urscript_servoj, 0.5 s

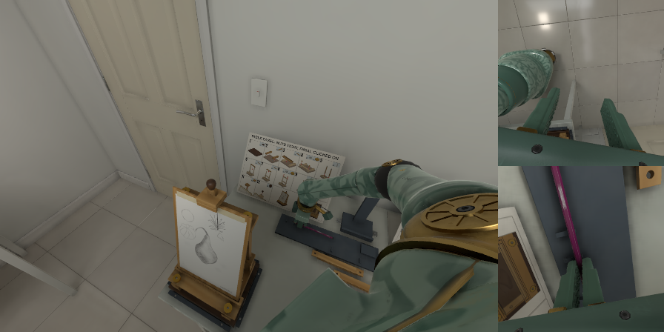R joints 40 57 -85 63 94 -51 -8, 350 -486 30, -1 0 -100, -50 87 0, 6. L joints 51 80 -49 118 122 -114 -7, 354 401 368, -1 0 -100, 98 18 -1, 54. Torso joints 473. Base. Head -35 42. Camera 97 -48 767, 61 -43 -67, -57 -82 0
servoj([0.7008, 0.9946, -1.4756, 1.1024, 1.6389, -0.8860, -0.1337]) # right
rq_move(241) # right
servoj([0.8825, 1.3923, -0.8611, 2.0574, 2.1228, -1.9878, -0.1164]) # left
rq_move(129) # left
set_torso([0.473])
set_base([0.000, 0.000, 0.0000])
set_head([-0.6100, 0.7332])

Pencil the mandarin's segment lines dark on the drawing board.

servoj([0.7567, 1.1960, -1.5032, 1.6403, 1.4212, -1.0412, 0.5562]) # right
rq_move(254) # right
set_base([0.000, 0.000, -0.0002])
set_head([-0.6090, 0.7328])
